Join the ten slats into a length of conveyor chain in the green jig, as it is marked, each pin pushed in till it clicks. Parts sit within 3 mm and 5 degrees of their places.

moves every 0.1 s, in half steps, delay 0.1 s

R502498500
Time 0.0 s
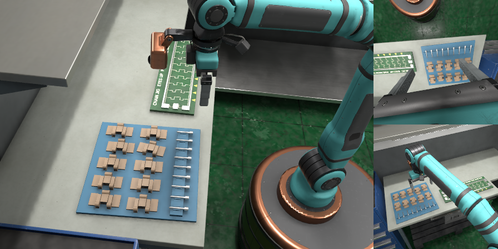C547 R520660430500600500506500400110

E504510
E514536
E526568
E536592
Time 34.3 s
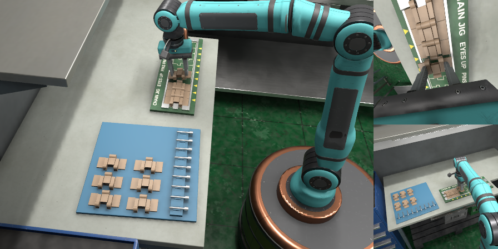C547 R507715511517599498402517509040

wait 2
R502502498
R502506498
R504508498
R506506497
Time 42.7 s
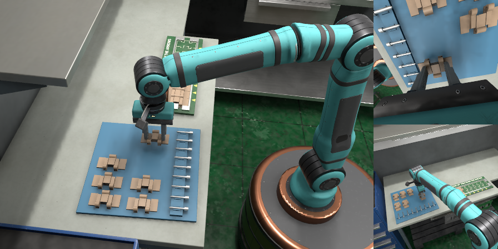C547 R490712435503600500400503506040

R532498646500502494500
R531498646502502494500
R531498646501502492500
R531496644
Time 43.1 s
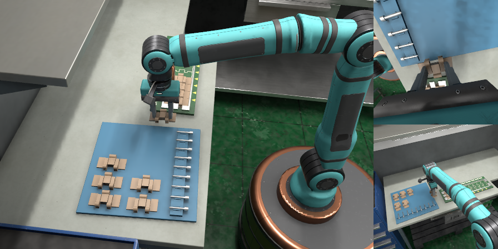C547 R495712458507600499400507507040

R532496644501500492500
R530496644502500494500
R530498646501502492500
R530498646501502492500
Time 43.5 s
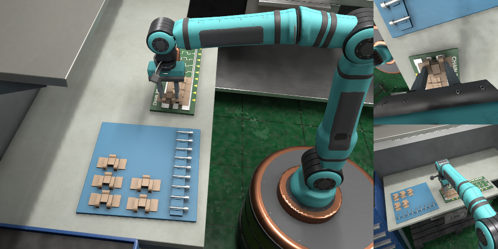C547 R499712480510599499401510507040

R531498646501502492500
R531498644501502492500
R531500640501502492500
R529504632
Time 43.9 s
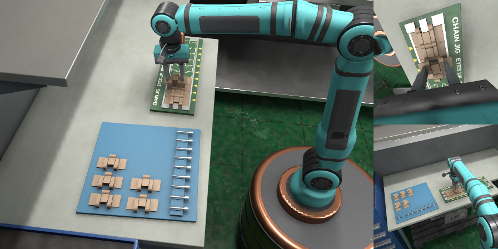C547 R504712503515599498401515508040

R523512606502500496500
R517516577
R510514543
R506508520
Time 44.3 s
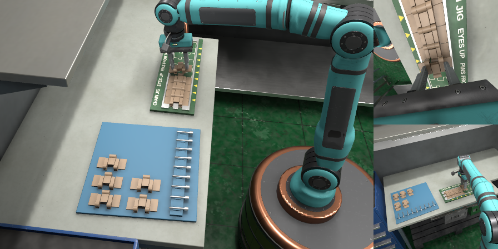C547 R507714519517599498402517509040

hold
hold
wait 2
R502502498
R504506496
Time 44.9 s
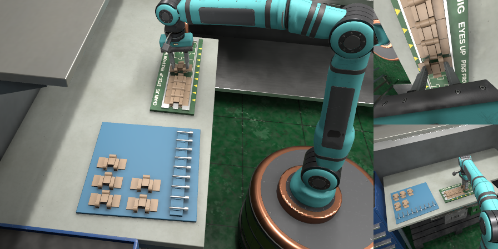C547 R507715521517599499402517509040

R504508496
R506506495
R506504497
R506504497500500504500
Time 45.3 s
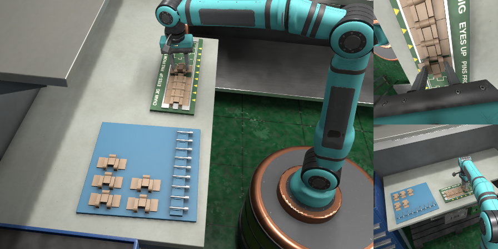C547 R508716520517599499402517509040

R504506498501500510500
R504510498501500516500
R504510498502500520500
R502510498502500520500
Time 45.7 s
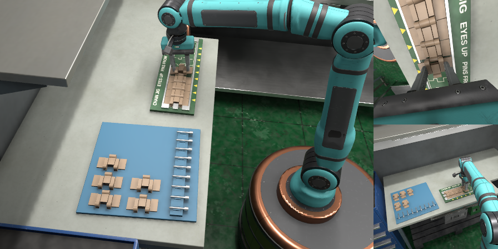C547 R508718520513599499401513509040

R502508498502500518500
R500510498501500514500
R502508498501500512500
R502506498
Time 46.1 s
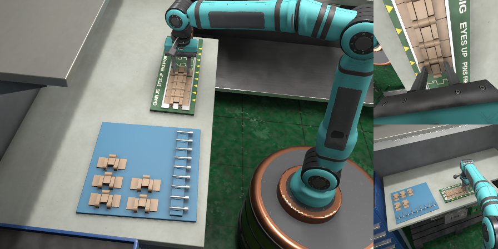C547 R508720520504600500400504509040

R502504498501500506500
hold
hold
hold
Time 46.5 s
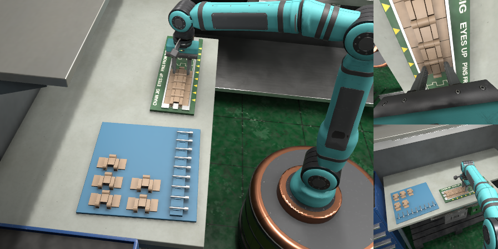C547 R508721520500600500400500509040

hold
R502500498500500500514
hold
hold
hold
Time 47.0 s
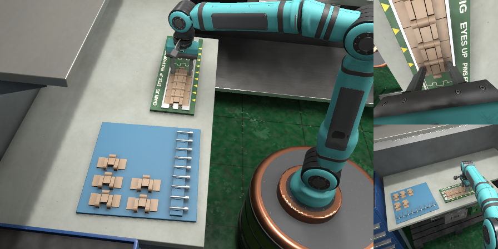C547 R508721520500600500400500509054

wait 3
R502480498
R499466494
R492456475
R480456450
